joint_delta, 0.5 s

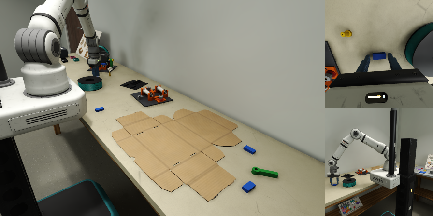R joints -52 54 91 0 35 91, 423 463 843, -1 0 -100, -64 -77 0, 53. Torso joints 571. Base. Camera -55 -822 1294, 57 68 -46, 78 -62 5

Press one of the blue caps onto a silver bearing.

R500509498500491500460
